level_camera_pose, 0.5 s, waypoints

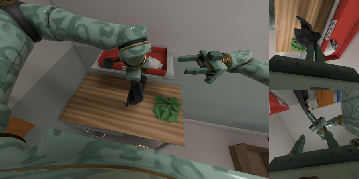R 191 262 304, -100 1 -8, 8 -2 -100, 60. L 4 322 313, 4 91 42, 10 -42 90, 5. Base. Head 11 54. Camera 1554, 0 81 58, 100 0 0
R548566326400501492508498400060 L501580328504591542510458590005 B500500500 E500500

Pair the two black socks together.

L516560325500591542500458591007
